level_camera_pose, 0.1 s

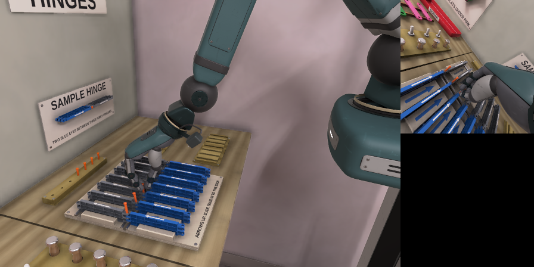R -109 353 500, 0 100 0, -100 0 -4, 0, tips 15 42 124, 24 55 125, 7 53 125. Base. Camera 414, 2 41 91, 100 -4 0
R473588375500600500400500496000t500500500i500500500m500500500 B500500500

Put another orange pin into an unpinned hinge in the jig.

R473588375500600500400500496009t500492500i500505500m500508500
